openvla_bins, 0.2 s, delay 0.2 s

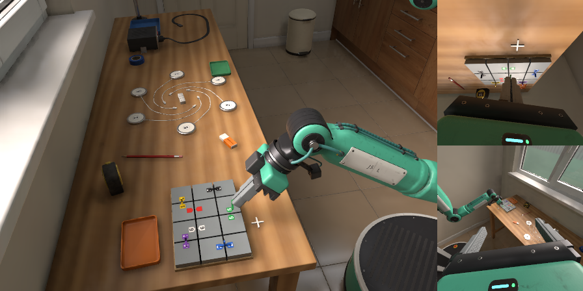R 328 -544 824, -53 81 -25, -85 -50 19, 110. L 43 116 693, -59 68 44, 0 55 -84, 2. Camera 612, -5 -76 -65

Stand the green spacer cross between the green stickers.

128 128 128 128 128 128 255 129 129 129 129 126 126 0
